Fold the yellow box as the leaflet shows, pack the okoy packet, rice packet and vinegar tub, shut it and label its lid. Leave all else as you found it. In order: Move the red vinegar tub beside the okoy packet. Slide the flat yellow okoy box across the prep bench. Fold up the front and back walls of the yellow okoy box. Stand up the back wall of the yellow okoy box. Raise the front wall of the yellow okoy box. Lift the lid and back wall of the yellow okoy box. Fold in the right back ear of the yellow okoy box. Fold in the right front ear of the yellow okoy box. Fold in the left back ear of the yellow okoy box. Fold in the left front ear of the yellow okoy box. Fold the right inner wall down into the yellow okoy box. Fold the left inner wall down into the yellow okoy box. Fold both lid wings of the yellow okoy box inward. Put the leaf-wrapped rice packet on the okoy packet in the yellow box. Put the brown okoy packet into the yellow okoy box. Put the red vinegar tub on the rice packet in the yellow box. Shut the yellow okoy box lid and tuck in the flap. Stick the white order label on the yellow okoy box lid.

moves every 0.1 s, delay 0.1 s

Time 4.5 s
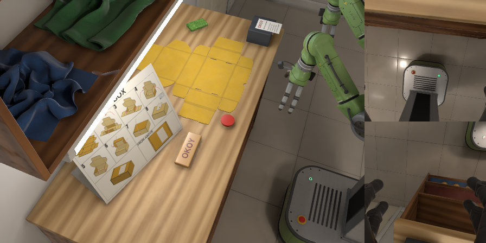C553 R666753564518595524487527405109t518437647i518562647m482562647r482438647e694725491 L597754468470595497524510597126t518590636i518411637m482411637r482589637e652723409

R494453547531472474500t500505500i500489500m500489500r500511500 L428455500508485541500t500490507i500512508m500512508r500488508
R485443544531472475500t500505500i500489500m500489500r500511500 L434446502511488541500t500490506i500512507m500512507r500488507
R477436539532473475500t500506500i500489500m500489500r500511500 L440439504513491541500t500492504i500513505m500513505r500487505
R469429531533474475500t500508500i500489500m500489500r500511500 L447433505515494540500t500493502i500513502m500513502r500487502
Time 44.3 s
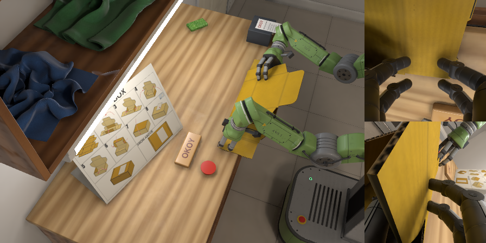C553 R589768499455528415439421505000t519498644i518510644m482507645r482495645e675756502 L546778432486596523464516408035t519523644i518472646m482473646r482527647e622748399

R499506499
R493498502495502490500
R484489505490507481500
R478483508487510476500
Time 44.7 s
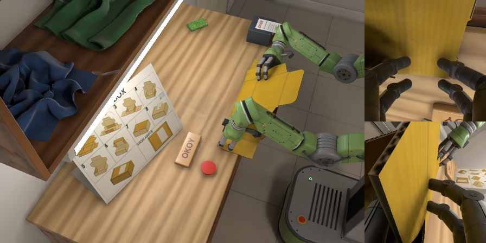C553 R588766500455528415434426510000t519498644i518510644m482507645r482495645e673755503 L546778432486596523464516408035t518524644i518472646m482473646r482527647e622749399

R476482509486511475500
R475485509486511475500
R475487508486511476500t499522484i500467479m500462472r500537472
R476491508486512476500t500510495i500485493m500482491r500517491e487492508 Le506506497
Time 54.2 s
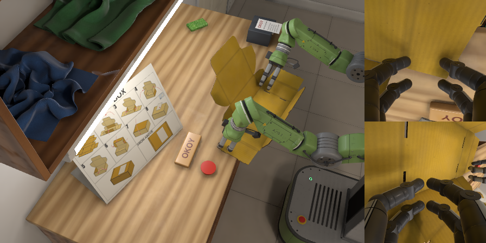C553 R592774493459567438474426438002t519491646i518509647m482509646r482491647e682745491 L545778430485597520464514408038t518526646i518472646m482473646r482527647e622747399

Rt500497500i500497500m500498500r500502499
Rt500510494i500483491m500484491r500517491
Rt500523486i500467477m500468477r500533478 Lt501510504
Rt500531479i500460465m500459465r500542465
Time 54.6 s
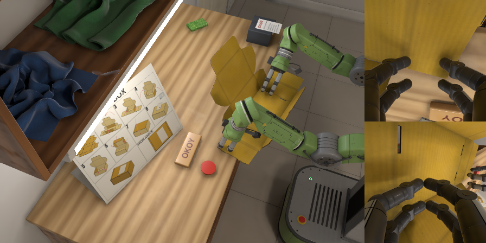C553 R593775490459566437475426438000t519492645i518503645m482506645r482495645e683746490 L545778430485597521464514408038t518526646i518472646m482473646r482527647e622747398

R498500502t500524485i500467474m500466474r500535474
R496495512t500517489i500475482m500475482r500526482
R494490522500501500500t500510494i500484490m500483490r500517490
R495492518t500503498i500493496m500493496r500508496
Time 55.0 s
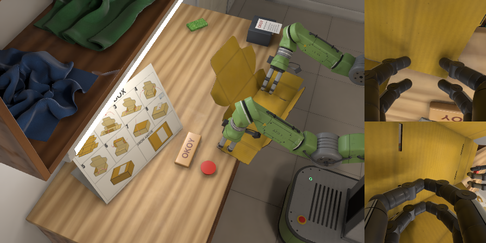C553 R592774493459566437475426438000t519494644i518504645m482505644r482496644e681744493 L545778430485597521464514408038t518526646i518472646m482473646r482527647e622747398

R497498508t500497501i500503501m500502500r500498500
Rt500497501m500502500r500498500 Lt501511503
Rt500498500
Rt500505497i500492496m500492496r500507496
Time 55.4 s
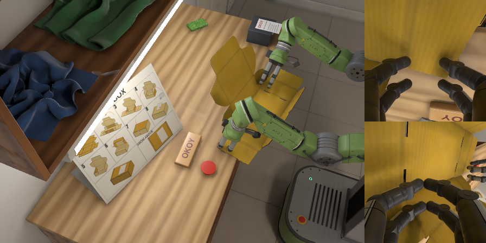C553 R592772497459566437474426438000t519490645i518506645m482508645r482493645e680744494 L545778430485597521464514408038t519526646i518472646m482473646r482527647e622747398

Rt500519490i500474483m500474484r500525484
R499501500t500528482i500462469m500462470r500537470
Rt500522486i500469477m500469477r500531477
R499502500t500515491i500477485m500478485r500523485 Lt500511504
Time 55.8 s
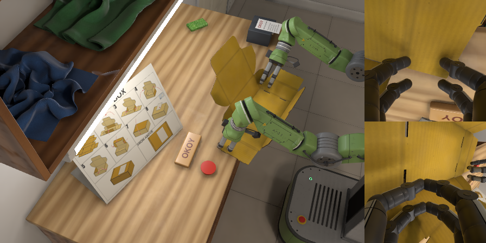C553 R592772497459566437474426438000t519494643i518503643m482505643r482496642e680744494 L545778431485597521463514408039t519527646i518472646m482473646r482527647e622747399

Rt500508495i500486491m500487492r500514492
Rt500501499i500495498m500496498r500504498
Rt500495501i500504502m500504502r500495502
R499499506501500500500i500504502m500504502
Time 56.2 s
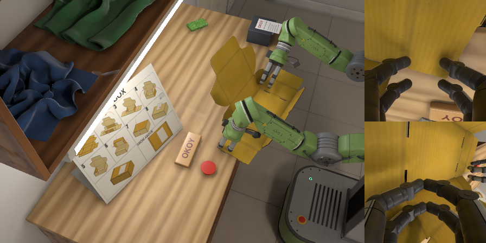C553 R592773497459566437474426438000t519491643i518505644m482507643r482494643e680744494 L545778430485597521464514408038t518526646i518472646m482473646r482527647e622747398

R500497523503501500500
R504495536504501500500t500509496i500488493m500487493r500513493
R515496538505501499500t500523488i500470479m500469480r500531480
R519493531504505495500t500520489m500472481r500528481
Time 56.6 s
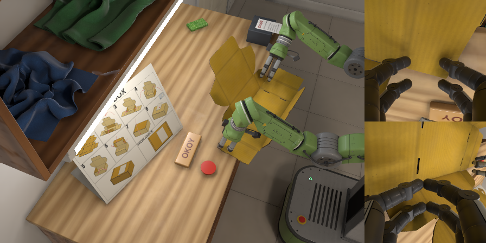C553 R595771509458569441474429435000t519493643i518503643m482506643r482496642e679742498 L545778430485597520464514408038t518526646i518472646m482473646r482527647e622747398

R509482520500514487500t500500498i500495495m500494495r500505495
R497474510496523481500t500472503i500528504m500526504r500472504
R492472504495527478500t500459504i500544505m500543505r500456505 Lt501511503
R492476501495527477500t500466503m500539504
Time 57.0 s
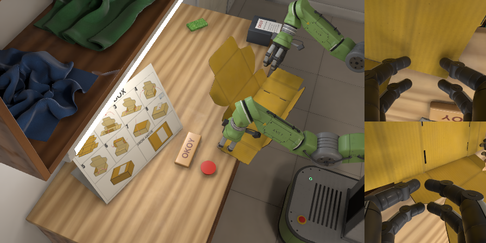C553 R597762516460577450441437450040t519469646i518525647m482526646r482474646e678734499 L545778430485597520464514408039t518527646i518472646m482473646r482527647e622747398

R494481500495527478500t499485500i500522500m500521500r500479500
R495487497495527478500t499498500i500507499m500506499r500494499
R493491490494528478500t500501500i500501499m500500499e492484496
R490493482494528478500i500499500m500498500r500501500e488490495 Le505511497
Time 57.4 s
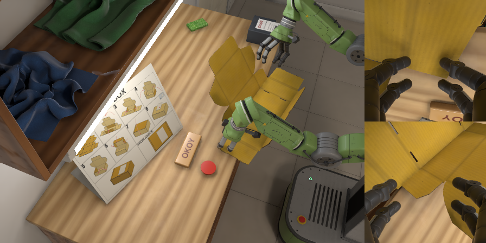C553 R595756515468585458411458484075t518454646i518546647m482546646r482454646e675725498 L545778431485597520464514408039t519527646i518472646m482473646r482527647e622747399

R487495474495527478500t500501500e486492493
R485496468495527478500t500501500i500499500r500502500e484490491
R483496464495527478500t500501500i500499500m500499500e481489490 Lt501510503
R482502460495524481500t500501500 Lt501510504
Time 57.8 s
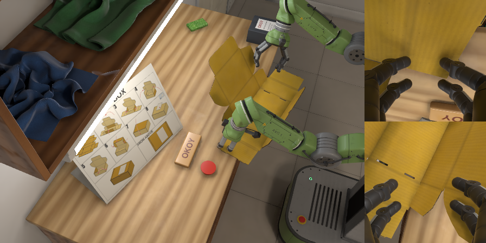C553 R590754502480590462404489524073t518455646i518545647m482545647r482455646e668721495 L545778431485597520464514408039t519527646i518472646m482473646r482527647e622747399

R480511455497516488500t500501500i500499500m500499500
R481522455498507495500r500501500
R484537463499502499500t500501500i500499499m500499500
R488546474m500499500r500501500 L505514502
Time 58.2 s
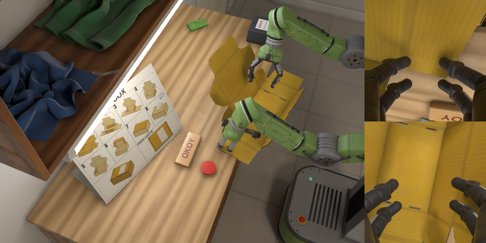C553 R583762485485591462407501538071t518456646i518544647m482544647r482456646e663724489 L545778430485597520463514408037t519526646i518472646m482473646r482527647e622747399

R494548487i500499500 L506504501
R498541496 L508496500507500498500t500499501i500504500m500504500r500496500e505504494
R501529499 L510493498517499496500t500493499r500495500e505505486
R503517499 L510492498526498494500t500491498i500504500m500504500r500495500e506505479
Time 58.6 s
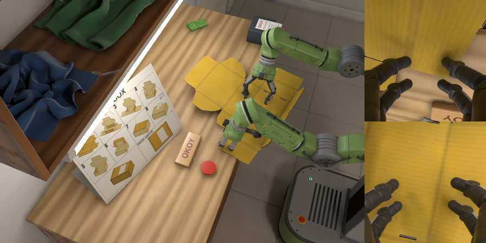C553 R580778482484591462407500538070t518457646i518543647m482542646r482456646e665732487 L547776431489595530464524410035t518526648i518475646m482475646r482525647e623748396

R504511499 L508492498530497493500t500492499i500504500m500504500r500495500e506505478
R503511499r500501501 L505496500530497493500t500495500i500504500m500504500r500495500e506507480
L503500502529497492500t500495500i500504500m500504500r500495500e506508483
Rm500499502r500500502 L502504504529498492500t500495500i500504500m500504500r500495500
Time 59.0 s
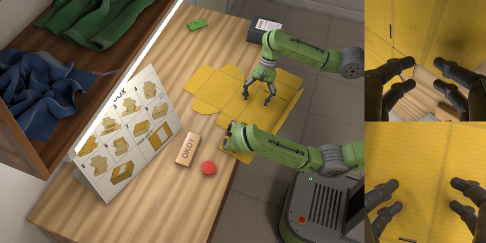C553 R581778482484591463408499538070t518457646i518543647m482544645r482457646e665733487 L550774431495575566472562427022t518517647i518479646m482480646r482519647e626751388

L502506504529497493500t500495500i500504500m500504500r500495500
L502507503524497495500t500495500i500504500m500504500r500495500
Rm500501502 L502504502514498497500t500495500i500504500m500504500r500495500
Lt500495500i500504500m500504500r500495500
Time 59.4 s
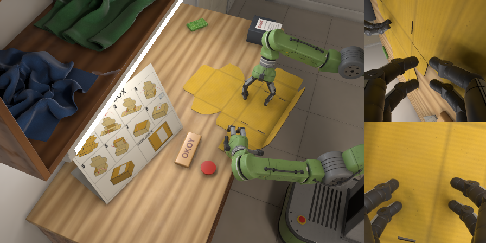C553 R581778482484591463408499538070t518457646i518543647m482543646r482456646e665732487 L551775433498550586480584450011t518511647i518484646m482484646r482513647e628754384

Lt500495500i500504500m500504500r500495500
Lt500495500i500504500m500504500r500495500
Li500504500m500504500r500495500
Rr500502501 L500501500i500504500m500504500r500495500
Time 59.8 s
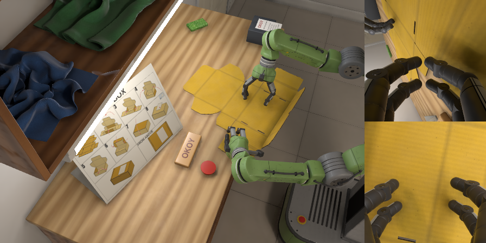C553 R581778482484591463408499538070t518457646i518543647m482542647r482456646e665732487 L551775433498550587481585451000t518505647i518488646m482489646r482507647e628754384

R503508499m500502501 L500505500i500504500m500504500
R504502498t500502500i500498500m500499501r500503501 L500510500i500505500m500504500
R506497496499503499500t500507500i500493500m500492500r500507500 L500509500i500505500m500505500
R508492493499506500500t500512501i500488500m500489500r500511500 L501504500t500497499i500503499m500503499r500496498
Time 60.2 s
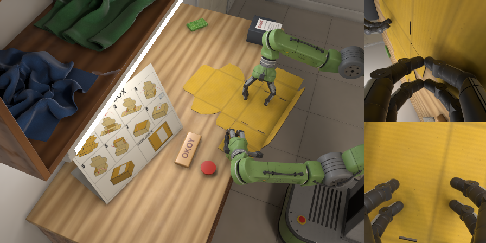C553 R582778481484592463408500540065t518459646i518541647m482542647r482460647e666732487 L550778433498550586481585450000t518504647i518491647m482492647r482506647e628754384

R513486488499510500500t500511501i500489500m500489500r500510500 Lt500497498i500506497m500505498r500494497
R517483483499513500500t500505500i500495500m500495500r500505500 Lt500498499i500505498m500504498
R520474482499512500500t500503499i500497499m500496499r500504499 Lt500497499i500506498m500505498
R520464484500509500500t500501500i500499500r500502500e517498493 Li500507497r500494497e500500500
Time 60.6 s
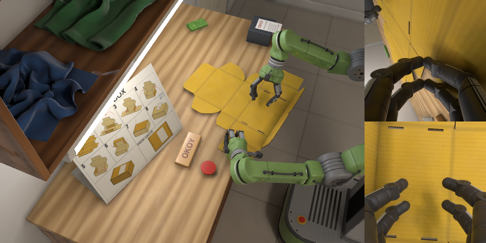C553 R588770475478591465416500554045t518469647i518531647m482532647r482469647e675732483 L550778433498551586480584450000t518503647i518491647m482492647r482505647e628754384

R524460483i500499500m500498500r500501500e514500494 Lt500498499i500506498r500495498
R530464480e514502494 Lt500499498i500505498m500504498e501500500
R537473476501500501500e522508492 Lr500496498e501499500
R542484473504500503500e532514491 Lr500495498e501498500
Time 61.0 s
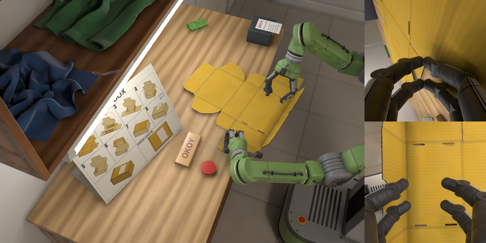C553 R599755467475591468419498558044t518470647i518530647m482530647r482470647e683734480 L550778433498551586480584450000t518503646i518491647m482492647r482505647e628754384

R543498478511500509500 Lt500498499i500506498m500505498
R540505489519500516500
R527505497516499513500e544517500 Lt500498499
R512502500507499506500 Le499505499
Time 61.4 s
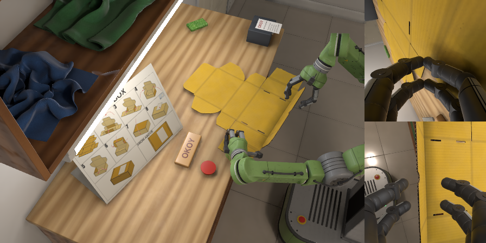C553 R614755461458590486422472556044t518470647i518530647m482530647r482470647e703743477 L550778433498551586480584450000t518503646i518491647m482492647r482505647e628753384

R502501501 Li500505498e500506500
hold
Lt500499499
hold
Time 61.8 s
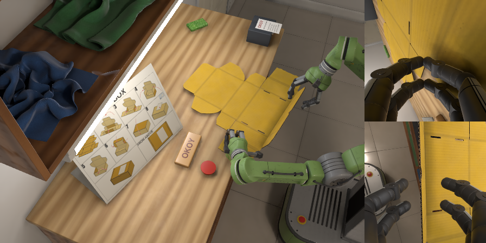C553 R615756462458590487422471555044t518470647i518530647m482530647r482470647e704743477 L550778433498551586481584450000t518503646i518491647m482492647r482505647e628754384

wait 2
R502499501 Li500504498
R503499501 Lm500504498
hold
Li500504498
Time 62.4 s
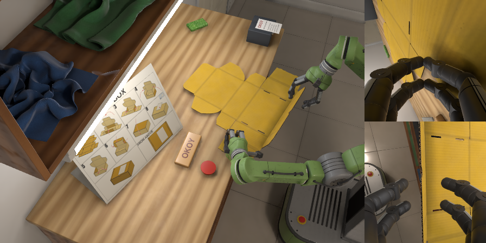C553 R615755462458590487422471555044t518470647i518530647m482530647r482470647e704743477 L550778433498551586481584450000t518503646i518491647m482492646r482505647e628754384

Lt500500498r500495497
R500502500t500504500i500497500m500497500r500503500 L501501500r500496497
R496515503500500499500t500506500i500495500m500495500r500505500 L500494499t500505500i500499499m500499499r500501499
R491528506499500498500t500506500i500495500m500495500r500505500 L500486497t500515501i500491500m500491500r500511500
R491532506i500495500m500495500r500505500 L499479497t500519501i500485501m500485501r500517501
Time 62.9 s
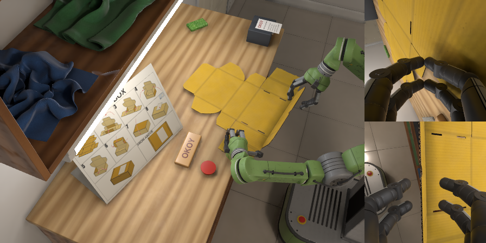C553 R613761463460590486421473555034t518476647i518526646m482526647r482474647e704745477 L550775433498551586481584450005t518510646i518489646m482490646r482507646e628754384

R493528505t500508497i500490497m500489497r500511497 L499477497501499498500m500487501r500516501
R496524505t500500499i500498500m500498500r500502500 L497476498503490486500t500507500
R497521504t500502501i500499501m500499501r500501501 L494477499505481473500t500501500r500504500
R499513502t500502501i500498501m500498501r500502501 L491480500507476466500i500500499
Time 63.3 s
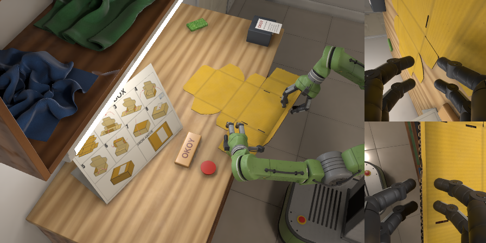C553 R610772465460591486421474555026t518479646i518521646m482521646r482479646e705749477 L548766432495548588505588452031t518524646i518476647m482477647r482523647e626751383

R500505501500500500500m500496500r500504500 L490483501508476464500t500499500i500501500
Rt500505500i500495500m500495500r500505500 L490488502509476463500
R501499500t500505500i500496500m500495500r500505500 L490491503509476463500m500501500r500499500
Rt500505500i500496500m500495500r500505500 L489496504510477464500t500499500i500501500
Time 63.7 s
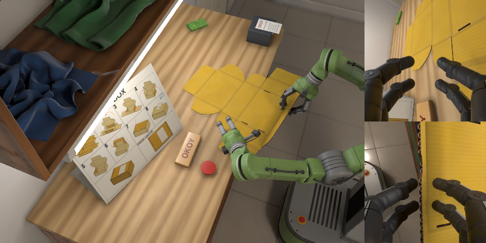C553 R610774465460591486421474555016t518485647i518517646m482516647r482484647e705749477 L543760433488542590563573474030t518523646i518477647m482477647r482523647e626749383

Rt500505500i500496500m500495500r500505500 L488498506511478464500
Rt500505500i500496500m500495500r500505500 L486500508512479463500
Rt500505500i500496500m500495500r500505500 L485501509512479463500
Rt500505500i500496500m500495500r500505500 L484501510513480463500
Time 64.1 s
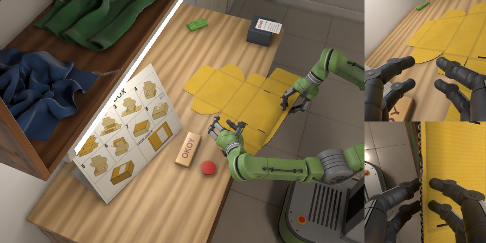C553 R610773465460591486421474555005t519491647i518512646m482510647r482490647e705749477 L537760436481536592595531508028t518522646i518478647m482478647r482522647e625747384

Rt500505500i500496500m500495500r500505500 L484501510514480463500
Rt500499500i500495500m500499500r500505500 L485500510514481463500
R500500501i500495500r500501500 L486501509515482464500
R496500505500498500500t500509496i500492496m500488494r500510495 L487503509516482464500
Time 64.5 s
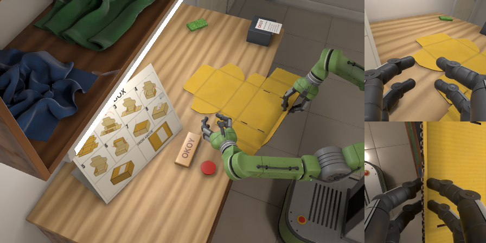C553 R610773465460591486421474555001t519491647i518508647m482509648r482493648e705749477 L530760440474529592591474534028t518522646i518478647m482478647r482522647e623745385

R491499510500495500500t500522488i500474484m500470482r500528482 L488506509517483463500
R487499513500494500500t500532480i500461470m500457468r500542468e491498500 L489508509518484462500e499504504
R487500513500495500500t500533477i500457465m500455463r500544463 L489510510518484463500
R487500513500495500500 L489512510519485463500
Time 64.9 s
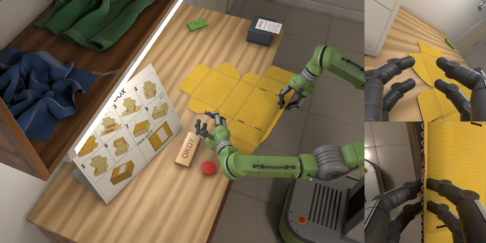C553 R605774470461591483417474549000t519495646i518507646m482507646r482495646e700748478 L524764444466522592553424538028t518522646i518478647m482478647r482522647e622746386

R487499512500494500500m500456464 L491512509518487466500
R488500512500494500500 L495508505512492478500
R487500513500495501500
R487500513500495501500
